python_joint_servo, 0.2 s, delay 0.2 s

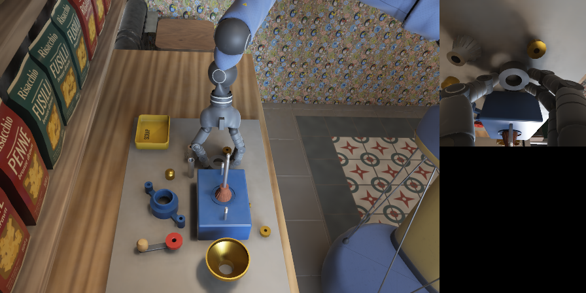R joints 108 57 -117 109 -57 12 -19, 748 -304 40, 10 31 -94, -95 30 0, 49, tips 0 -36 176, 15 36 177, -15 35 178. Torso joints 591. Camera 1049 345 843, -29 -63 -72, -93 36 7
arm.servo_j([1.890, 0.992, -2.049, 1.904, -1.002, 0.206, -0.332])
arm.gripper.move(0.049)
arm.move_thumb(0.000, -0.036, 0.176)
arm.move_index(0.015, 0.036, 0.177)
arm.move_middle(-0.015, 0.035, 0.178)
torso.move(0.591)

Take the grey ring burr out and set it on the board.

arm.servo_j([1.893, 0.992, -2.046, 1.906, -1.005, 0.208, -0.330])
arm.gripper.move(0.054)
arm.move_thumb(0.000, -0.039, 0.176)
arm.move_index(0.015, 0.040, 0.178)
arm.move_middle(-0.015, 0.038, 0.178)
